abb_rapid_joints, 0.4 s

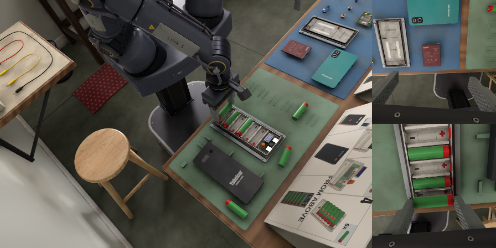R joints -16 40 4 111 -33 42 39, 411 -85 61, 0 -1 -100, 13 -99 1, 64. L joints -3 10 -4 101 -21 70 7, 411 279 235, 0 0 -100, 0 -100 0, 110. Torso joints 504. Base. Camera 780 -364 742, -51 20 -84, 63 75 -20
T_ROB_R: MoveAbsJ [-16.0,39.5,4.0,110.6,-33.4,42.2,39.1], vmax, fine, tool0;
T_ROB_R: g_MoveTo 63.8;
T_ROB_L: MoveAbsJ [-2.8,9.8,-3.5,101.2,-20.7,70.0,6.7], vmax, fine, tool0;
T_ROB_L: g_MoveTo 110.0;
Set_torso [503.8];
Set_base [0.0,0.0,0.0];

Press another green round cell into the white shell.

T_ROB_R: MoveAbsJ [-16.0,39.9,3.9,110.5,-33.6,41.9,39.3], vmax, fine, tool0;
T_ROB_R: g_MoveTo 52.8;
Set_base [0.1,0.1,0.0];
